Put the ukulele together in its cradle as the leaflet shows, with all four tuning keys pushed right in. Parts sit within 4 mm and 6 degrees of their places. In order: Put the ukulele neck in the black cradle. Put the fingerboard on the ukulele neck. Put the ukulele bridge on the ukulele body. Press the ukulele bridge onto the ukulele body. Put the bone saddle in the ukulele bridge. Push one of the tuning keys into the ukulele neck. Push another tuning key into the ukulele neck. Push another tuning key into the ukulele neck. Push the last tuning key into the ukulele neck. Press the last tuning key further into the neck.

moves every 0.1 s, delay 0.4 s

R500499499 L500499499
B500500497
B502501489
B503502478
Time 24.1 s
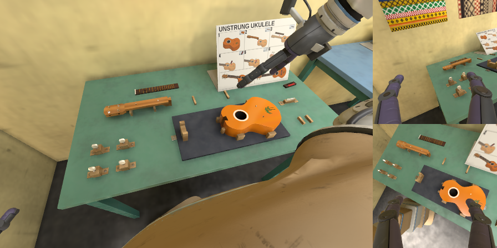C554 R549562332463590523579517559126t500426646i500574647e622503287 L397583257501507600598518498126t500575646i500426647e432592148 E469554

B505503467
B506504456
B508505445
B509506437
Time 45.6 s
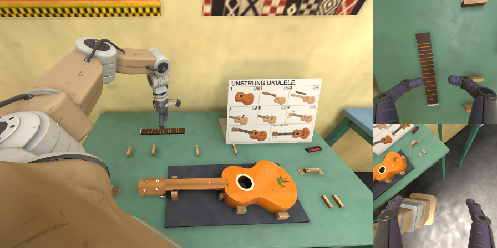C543 R611566209512590542578517440126t500426646i500574647e586507126 L473629388502600496498496400045t500533633i500471630e442539350 E543542

hold
hold
hold
hold
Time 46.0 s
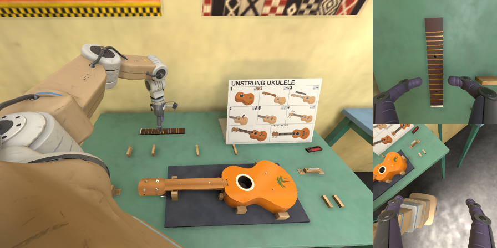C543 R611566209512590542578517440126t500426646i500574647e586507126 L469634392500600499503499400047t500532630i500469630e443542350 E543542

L501498499
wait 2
L500499498
hold
L499500499
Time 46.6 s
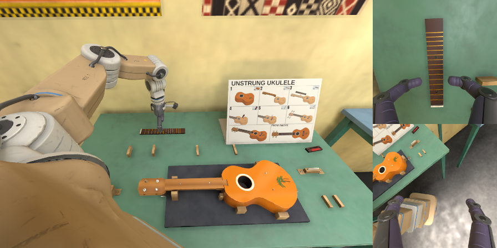C543 R611566209512590541578517440126t500426646i500574647e586507126 L470634392500600500503500400047t500532630i500469630e443542351 E543542

L499502499
L500504498
L500504498
L500504499
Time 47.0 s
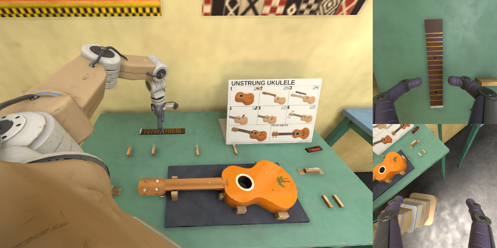C543 R611566209512590542578517440126t500426646i500574647e586507126 L470634392500600500503500400047t500532630i500469630e443542351 E543542

L499504499
L499504498
L499505498
L500505499
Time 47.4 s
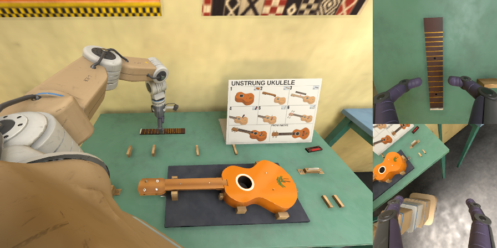C543 R611566209512590542578517440126t500426646i500574647e586507126 L470636392500600500503500400047t500532630i500469630e443543351 E543542

L500504499
L500504499
L499504498501500501500
L499504498
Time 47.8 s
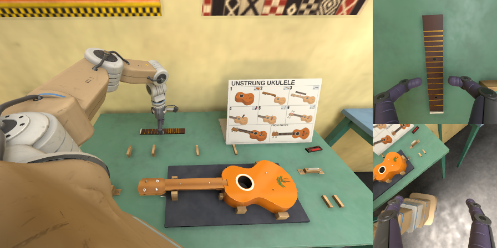C543 R611566209512590542578517440126t500426646i500574647e586507126 L470639391500600500503500400047t500532630i500469630e444544351 E543542

L500504499
L500505500
L499505499
L499504498
